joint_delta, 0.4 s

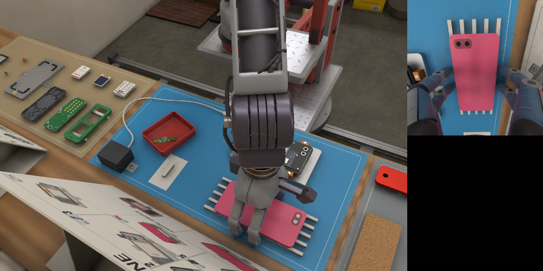R joints -29 39 92 0 50 29, 844 297 817, 0 0 -100, 100 0 0, 88, tips 18 -52 146, 18 52 147, -18 52 147, -18 -52 146. Torso joints 294. Camera 1123 428 1404, -50 -42 -76, -52 84 -12

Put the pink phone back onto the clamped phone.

R500498498500504500480t500509500i500491500m500493500r500508500
